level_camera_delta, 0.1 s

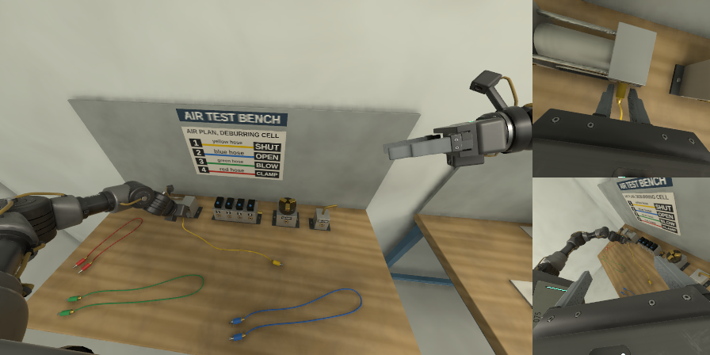R 246 190 296, -85 44 30, 49 41 77, 110. L -383 683 513, 5 90 44, 99 0 -11, 25. Base. Camera 736, 0 66 75, 100 0 0

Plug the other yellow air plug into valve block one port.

R500500500 L502478489500502500500 B500500500
